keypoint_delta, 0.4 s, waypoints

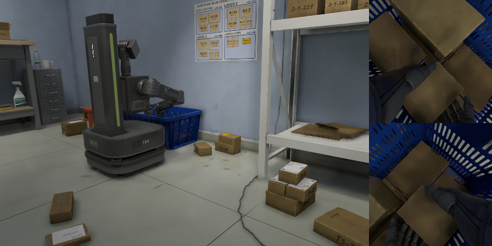R -227 529 2231, -48 62 62, 57 76 -31, 21, tips 57 74 73, 26 104 95, 5 111 100, -17 105 96, -37 88 83. L -244 529 2247, 65 61 -44, 35 -76 -54, 22, tips 58 -74 73, 26 -104 95, 5 -111 100, -17 -105 96, -37 -88 83. Base. Camera 673, -1 22 97, 100 3 0

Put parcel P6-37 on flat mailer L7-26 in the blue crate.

R496506501508506499491484509t500500500i500496503m500496503r501493503l501496502 L503505497497507506507485489t501500500i498508504m500504503r500506503l501503502
